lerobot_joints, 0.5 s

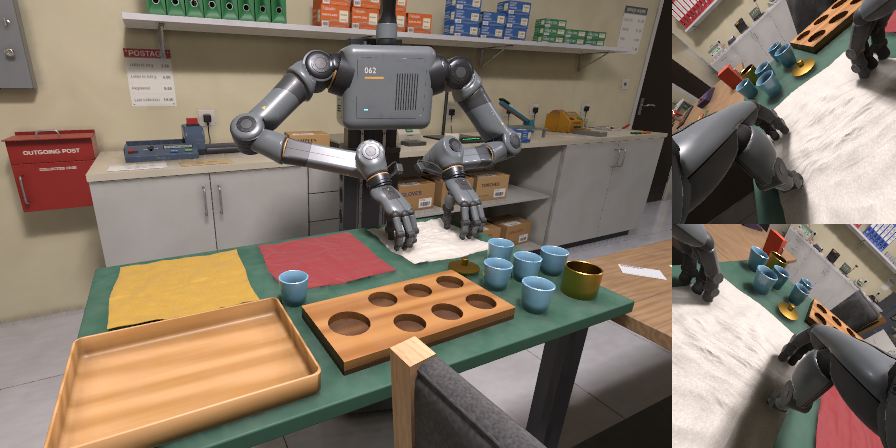R joints 27 53 -68 122 9 -59 68, 465 -64 17, 1 6 -100, 95 31 3, 51, tips 17 12 123, 26 77 124, 6 82 124, -16 81 121. L joints 7 44 -58 127 -10 -82 82, 419 111 17, 4 -4 -100, -98 -20 -3, 63, tips 16 -5 123, 27 -84 125, 6 -85 125, -16 -83 121. Torso joints 670. Base. Camera 1340 -378 381, -93 16 -34, 17 99 1
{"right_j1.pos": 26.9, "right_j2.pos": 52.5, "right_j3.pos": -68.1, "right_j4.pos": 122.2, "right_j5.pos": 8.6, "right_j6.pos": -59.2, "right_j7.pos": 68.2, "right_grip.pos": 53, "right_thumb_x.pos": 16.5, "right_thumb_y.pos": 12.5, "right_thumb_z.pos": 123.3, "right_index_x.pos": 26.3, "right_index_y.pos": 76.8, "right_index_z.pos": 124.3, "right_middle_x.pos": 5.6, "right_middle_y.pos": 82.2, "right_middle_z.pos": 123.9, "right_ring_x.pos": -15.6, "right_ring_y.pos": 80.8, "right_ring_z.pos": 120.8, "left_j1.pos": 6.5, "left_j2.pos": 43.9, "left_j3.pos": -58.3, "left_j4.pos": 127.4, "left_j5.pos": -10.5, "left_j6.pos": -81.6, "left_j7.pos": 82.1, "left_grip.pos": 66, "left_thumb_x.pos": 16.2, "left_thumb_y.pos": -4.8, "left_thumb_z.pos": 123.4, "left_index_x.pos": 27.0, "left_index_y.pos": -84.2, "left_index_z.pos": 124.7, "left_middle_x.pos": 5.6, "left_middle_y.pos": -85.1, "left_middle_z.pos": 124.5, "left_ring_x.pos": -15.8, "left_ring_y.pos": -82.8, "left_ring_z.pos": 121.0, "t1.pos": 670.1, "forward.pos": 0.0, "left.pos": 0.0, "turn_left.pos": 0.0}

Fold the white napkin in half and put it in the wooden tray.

{"right_j1.pos": 26.5, "right_j2.pos": 52.3, "right_j3.pos": -68.1, "right_j4.pos": 121.5, "right_j5.pos": 7.7, "right_j6.pos": -58.5, "right_j7.pos": 68.5, "right_grip.pos": 66, "right_thumb_x.pos": 16.8, "right_thumb_y.pos": 4.9, "right_thumb_z.pos": 123.4, "right_index_x.pos": 27.5, "right_index_y.pos": 85.1, "right_index_z.pos": 124.6, "right_middle_x.pos": 5.6, "right_middle_y.pos": 84.7, "right_middle_z.pos": 124.4, "right_ring_x.pos": -15.7, "right_ring_y.pos": 85.2, "right_ring_z.pos": 120.7, "left_j1.pos": 6.5, "left_j2.pos": 43.8, "left_j3.pos": -58.5, "left_j4.pos": 126.9, "left_j5.pos": -11.1, "left_j6.pos": -81.2, "left_j7.pos": 82.4, "left_grip.pos": 51, "left_thumb_x.pos": 17.3, "left_thumb_y.pos": -12.7, "left_thumb_z.pos": 124.1, "left_index_x.pos": 26.9, "left_index_y.pos": -84.4, "left_index_z.pos": 124.7, "left_middle_x.pos": 5.6, "left_middle_y.pos": -84.6, "left_middle_z.pos": 124.5, "left_ring_x.pos": -15.8, "left_ring_y.pos": -84.7, "left_ring_z.pos": 121.0, "t1.pos": 669.7, "forward.pos": 0.0, "left.pos": 0.0, "turn_left.pos": 0.0}
